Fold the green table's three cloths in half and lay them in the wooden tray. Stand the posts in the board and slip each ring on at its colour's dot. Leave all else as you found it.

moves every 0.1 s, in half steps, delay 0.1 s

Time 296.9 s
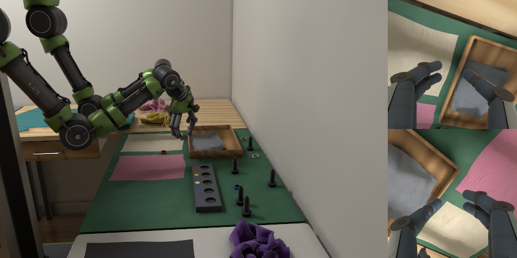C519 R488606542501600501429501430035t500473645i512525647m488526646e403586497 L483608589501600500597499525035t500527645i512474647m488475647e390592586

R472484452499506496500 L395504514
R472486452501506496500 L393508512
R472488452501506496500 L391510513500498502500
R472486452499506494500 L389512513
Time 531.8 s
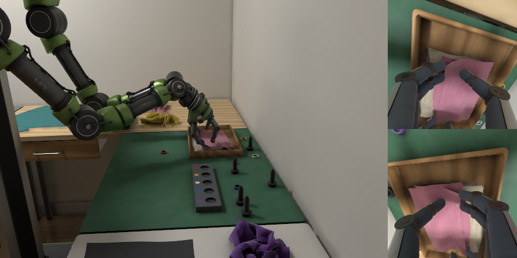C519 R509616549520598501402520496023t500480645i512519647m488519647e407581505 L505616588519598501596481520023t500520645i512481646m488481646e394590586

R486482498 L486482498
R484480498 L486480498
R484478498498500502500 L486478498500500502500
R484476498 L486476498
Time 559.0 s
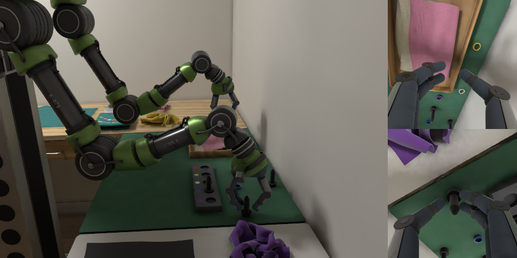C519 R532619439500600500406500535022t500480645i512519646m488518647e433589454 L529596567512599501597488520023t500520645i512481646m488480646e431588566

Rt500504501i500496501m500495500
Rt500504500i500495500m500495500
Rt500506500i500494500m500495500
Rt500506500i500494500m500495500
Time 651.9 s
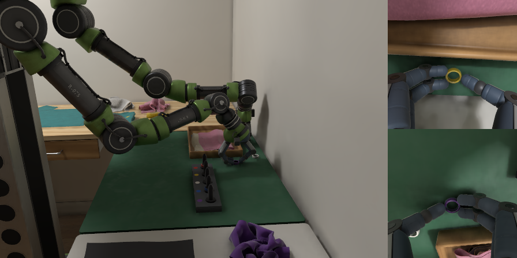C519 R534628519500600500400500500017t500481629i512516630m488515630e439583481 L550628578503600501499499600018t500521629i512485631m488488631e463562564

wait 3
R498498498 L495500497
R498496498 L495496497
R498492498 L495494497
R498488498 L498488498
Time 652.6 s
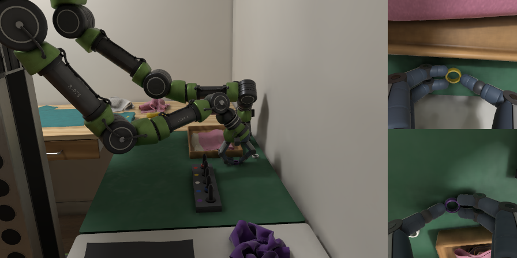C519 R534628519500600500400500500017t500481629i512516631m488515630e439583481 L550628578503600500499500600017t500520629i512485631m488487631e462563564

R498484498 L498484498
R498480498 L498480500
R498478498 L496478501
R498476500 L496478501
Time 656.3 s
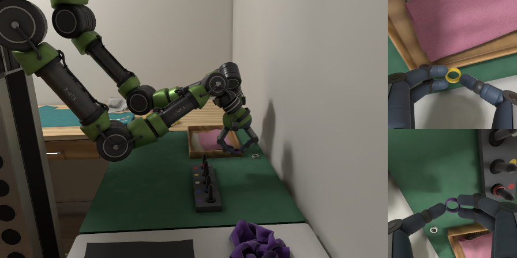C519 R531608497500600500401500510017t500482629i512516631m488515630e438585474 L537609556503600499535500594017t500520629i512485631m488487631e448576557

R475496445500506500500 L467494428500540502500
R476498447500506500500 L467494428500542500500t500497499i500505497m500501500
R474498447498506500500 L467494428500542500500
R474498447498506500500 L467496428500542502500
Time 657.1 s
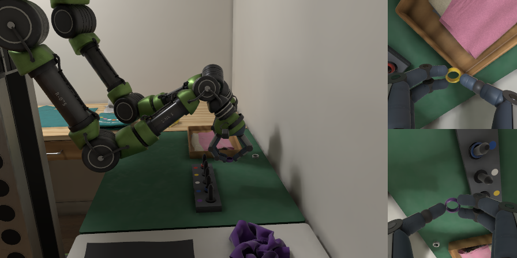C519 R523607479500600500402500517017t500482629i512516631m488515630e431590466 L526607533501600499574500567017t500520629i512485631m488487631e438582550

R473498445500506500500 L467494428500542500500
R474496447500506500500 L467494428500542500500
R474496447500508500500 L467494428500542500500
R474496447 L465496428500540502500
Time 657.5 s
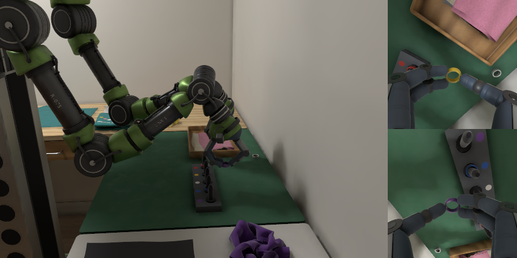C519 R519607470500600500402500521017t500482629i512516631m488515630e426592463 L520607519500600500589500545017t500520629i512485631m488487631e433584547

R474498449498506500500 L465496430500540500500
R474500451 L467498432500538500500
R475498455500504500500 L468498434500534500500
R476500459 L468498436500530500500
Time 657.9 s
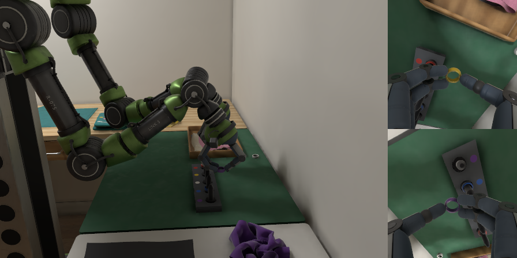C519 R515607461500600500403500524017t500482629i512516631m488515630e423593460 L515606508500600500597500525017t500520629i512485631m488487631e430585544

R476500461 L468500438500526500500
R475500465 L467502440498524500500
R475500467 L467502442498524500500
R475502469 L470502446498522500500
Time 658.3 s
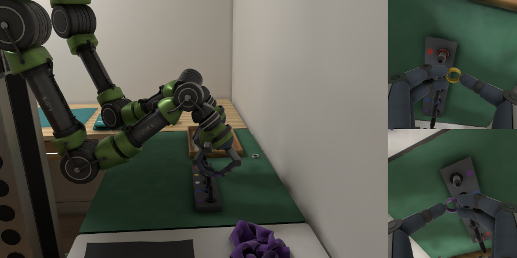C519 R511607455500600500403500525017t500482629i512516631m488515630e419595458 L510607498500600500599500511017t500520629i512485631m488487631e427586541

R480504473 L472504452498520500500
R483504478 L478506461500514500500
R488506486 L484508474500510500500
R493508491 L490508485500506500500
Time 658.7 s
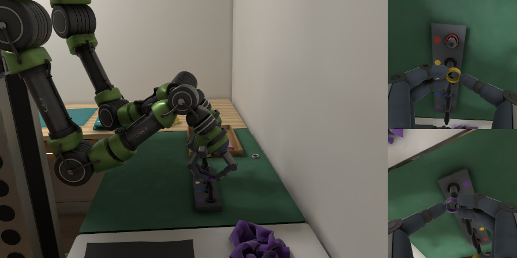C519 R508608451500600500403500525017t500482629i512516631m488515630e416595457 L506608491500600500600500501017t500520629i512485631m488487631e426586539

R495506497 L495506495
R498504500
R498502502 L498502500
hold
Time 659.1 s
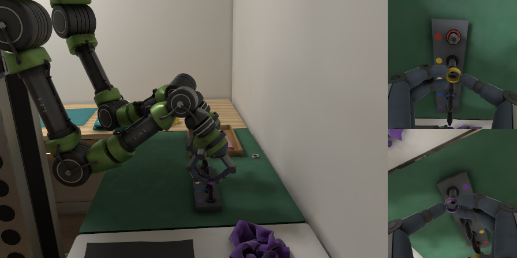C519 R508609450500600500403500525017t500482629i512516631m488515630e416596457 L506609490500600500600500500017t500520629i512485631m488487631e426586539

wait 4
R498498502 L499498504
R499498504
hold
hold
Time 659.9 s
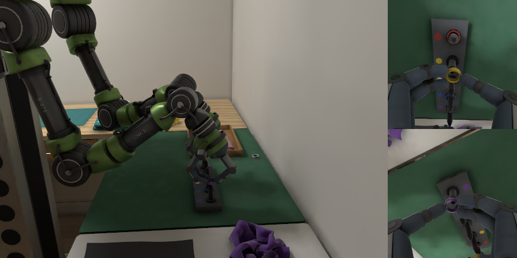C519 R508609451500600500403500525017t500482629i512516631m488515630e415596457 L506609490500600500600500500017t500520629i512485631m488487631e426586539

hold
L496500503
R496500503 L496502503
R496502503 L496504503
R496504503 L496506501
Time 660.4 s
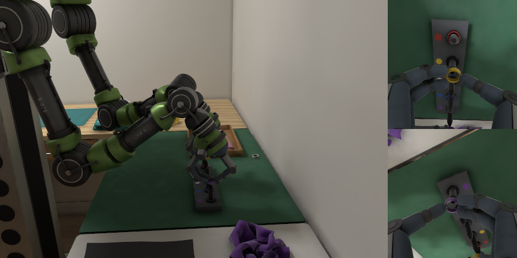C519 R508609451500600500403500525017t500482629i512516631m488515630e415596457 L506609490500600500600500500017t500520629i512485631m488487631e425586539

R496504501 L496508501
R496506501 L496510501
R498510500 L496510501
R498512502 L496512503
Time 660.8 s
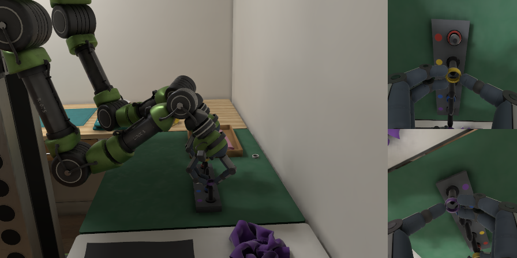C519 R508611451500600500403500525017t500482629i512516631m488515630e415596457 L506611490500600500600500500017t500520629i512485631m488487631e425586540

R498514502 L498512502
R498512502 L498514502
R498512502 L498514500
R498514500 L498514500
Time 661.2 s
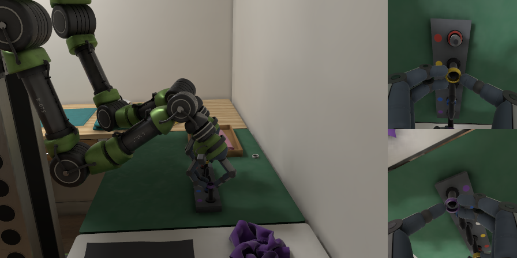C519 R508613451500600500403500525017t500482629i512516631m488515630e414596457 L506613490500600500600500500017t500520629i512485631m488487631e424587540

R498514500 L498514500
R498516500 L498516502
R498516502 L498518502
R498518502 L498518502
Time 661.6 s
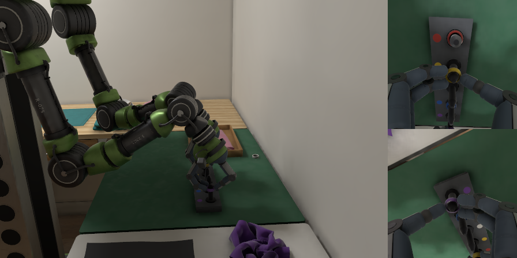C519 R508616451500600500403500525017t500482629i512516631m488515630e412596457 L506616490500600500600500500017t500520629i512485631m488487631e423587541

R498520502 L498518502
R498520500 L498518502
R498520500 L498520502
R498518500 L498520502
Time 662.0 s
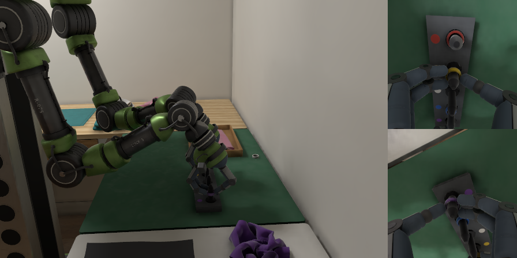C519 R508619451500600500403500525017t500482629i512516631m488515630e411596457 L506619490500600500600500500017t500520629i512485631m488487631e423588541

R498516502 L498516500
R498512502 L498512500
L498506500
Rt500502500i500497498m500497499
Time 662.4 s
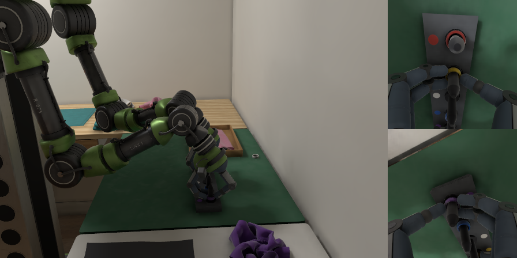C519 R508622451500600500403500525017t500482629i512516631m488515630e410597457 L506622490500600500600500500017t500520629i512485631m488487631e422588542

hold
hold
Rt500502499i500498499m500499499 Lt500499500i500503499
Rt500501499i500500501m500501500 Lt500499500i500501500m500501500
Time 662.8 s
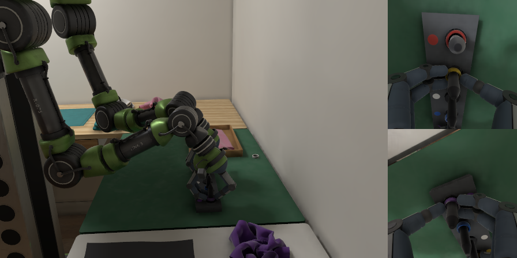C519 R508622451500600500403500525017t500481630i512515630m488515630e410597457 L506622490500600500600500500017t500520629i512485631m488487631e422588542

Rt500499499i500502500m500502500 Lt500502500i500498500m500498500
Rt500497500i500503500m500503500 Lt500503500i500497500m500497500
Rt500496500i500504500m500504500 Lt500504500i500496500m500495500
Rt500492500i500509500m500509500 Lt500508500i500491500m500488500
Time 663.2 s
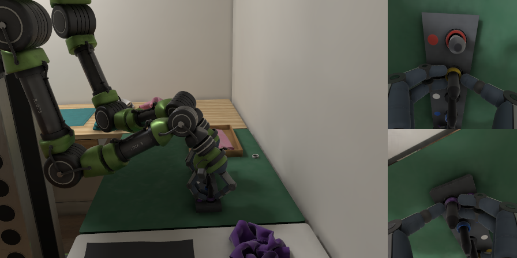C519 R508622451500600500403500525021t500479629i512518631m488517630e410597457 L505622490500600500600500500021t500522630i512483631m488485631e422588542

Rt500493500i500510500m500510500 Lt500505500m500490500
Lt500502499i500495499
hold
Rt500499500 Lt500499500
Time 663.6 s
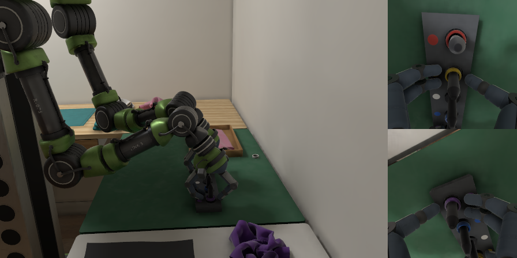C519 R508622451500600500403500525037t500472629i512526631m488526631e410597457 L505622490500600500600500500035t500527630i512475631m488476631e422588542

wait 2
R498496502
R498494502 L498494502
R498486500 L498486502
R498478500 L498478502
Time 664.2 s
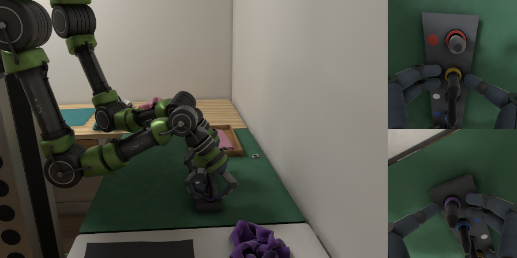C519 R508622451500600500403500525040t500471629i512528631m488528631e410597457 L505622490500600500600500500034t500527630i512475630m488475631e422588542

R498468500 L498468500
R498462502 L498462500
R498458502 L498458500
R498458502 L498456502
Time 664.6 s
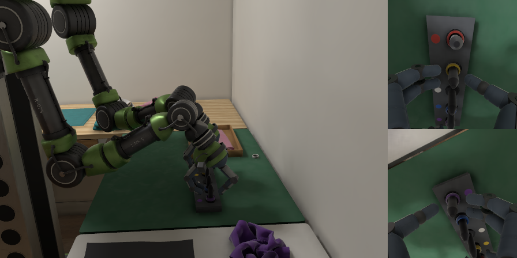C519 R508616451500600500403500525040t500471629i512528631m488528631e412596457 L506616490500600500600500500034t500527630i512475630m488475631e423587541

R498456500 L498456502
R498456500 L501458504500498500500
R498458498500502500500 L503460506500494500500
R497460496 L508466511500488500500
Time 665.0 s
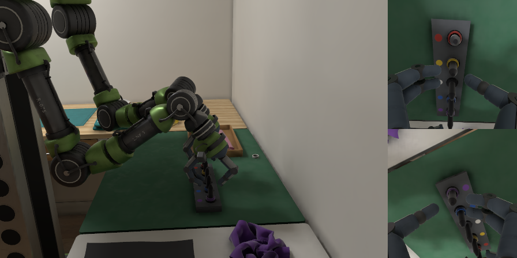C519 R508610451500600500403500525040t500471629i512528631m488528631e414596457 L506610490500600500600500500034t500527630i512475630m488475631e425586540

R497466492500504500500 L513474520500478500500
R498468488500506500500 L522482527500470500500
R498470484500506498500 L527488532500462500500
R499472482500506498500 L529492534500458500500
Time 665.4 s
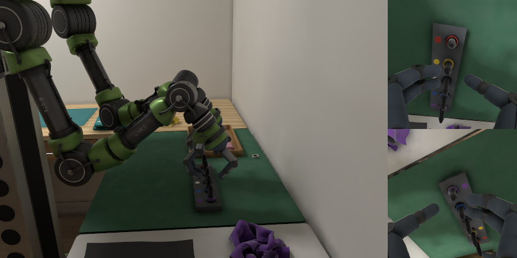C519 R508604449501600500404501527040t500471629i512528631m488528631e418595457 L509606494500600500599500516034t500527630i512475630m488475631e428584539

R497474482500506498500 L530494536500458500500
R499474482500508498500 L530494536500458500500
R497474482500508498500 L532494536502458500500
R497474482500508498500 L530494536502456500500
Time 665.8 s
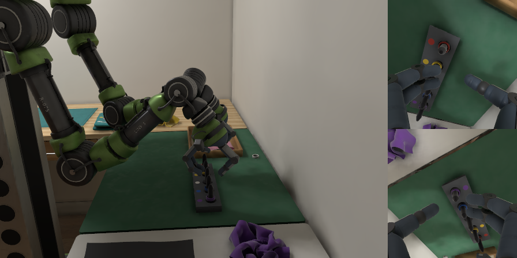C519 R508600446502600500405502531040t500471629i512528631m488528631e420594456 L514605499500600500592501539034t500527630i512475630m488475631e432582538

R497474482500506498500 L532492536500456500500
R497474482500506498500 L530494536500456500500
R497474482500506500500 L532492538500456498500
R497472482500508500500 L530494536502458500500
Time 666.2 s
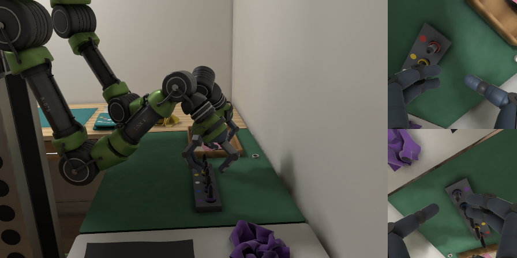C519 R508597443503600500406502534040t500471629i512528631m488528631e421594455 L519605504500600500581501558034t500527630i512475630m488475631e436580538

R499472482500508498500 L530492538500458500500
R499474482500508498500 L532492536500458500500
R497474482500506498500 L532492536500456500500
R497474482500506498500 L532494536500456500500
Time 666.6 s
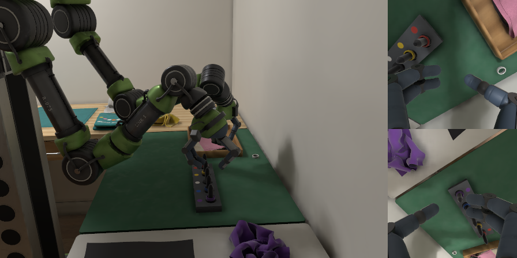C519 R508593440503600500408503538040t500471629i512528631m488528631e424593454 L524604510500600500565501576034t500527630i512475630m488475631e441576538

R497472482500506498500 L530494538502456500500
R497472482500508498500 L530494538502458500500
R497468480500508498500 L534494537500460498500
R499462478501508496500 L538494537500466498500
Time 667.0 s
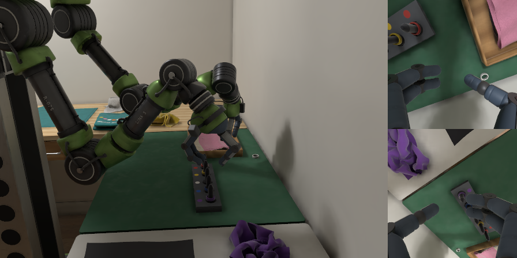C519 R508588436505600500409504542040t500471629i512528631m488528631e426592453 L530603516500600500545500590034t500527630i512475630m488475631e447571538

R498454476501508496500 L542494536500472498500
R500446472501508494500 L546496536499478496500
R497442470501510494500 L550498537499482496500
R499436468501510492500 L552498539499484496500
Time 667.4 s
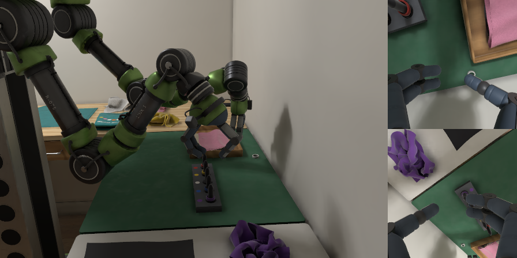C519 R508580431508600501412507547040t500471629i512528631m488528631e432590450 L538603522501600500528500596034t500527630i512475630m488475631e455565539

R497436468501510492500 L552496539499486496500
R499434468501508492500 L552496539499486496500
R497438470501508494500 L552496535499488494500
R498442472501508494500 L547498531501490496500
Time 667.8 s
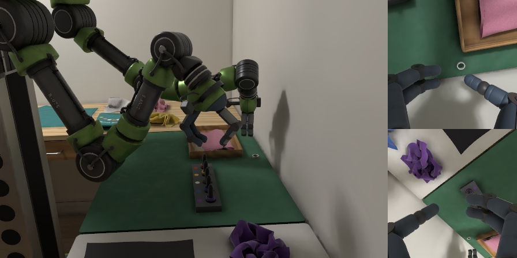C519 R508570426512599501415510551040t500471629i512528631m488528631e438586447 L548603528503600500521500598034t500527630i512475630m488475631e462557541

R499452478 L538498527501492496500
R498464484499506496500 L525498520499494496500
R498476490 L516498514500496498500
L505498509
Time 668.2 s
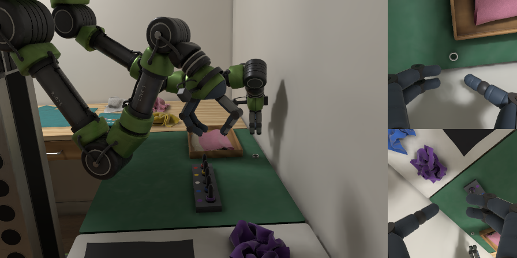C519 R508564423514599501417512554040t500471629i512528631m488528631e441584444 L553603531505600500517499599034t500527630i512475630m488475631e465553542

R498492500
hold
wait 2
R498508502e500510500 L498508500e502506500
R498524502e500526500 L498524500e502522500
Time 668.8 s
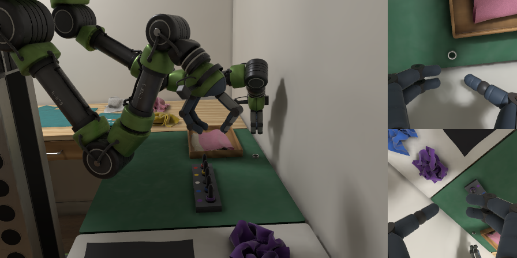C519 R508563422515599501417512554040t500471629i512528631m488528631e442583444 L554603532505600500517499599034t500527630i512475630m488475631e466551542

R498544502e498544500 L498544500e502538500
R498560502e494556503 L498558502e502548500
R498564502e492562503 L498564502e502552500
R496562503e494560503 L496562503e502554500
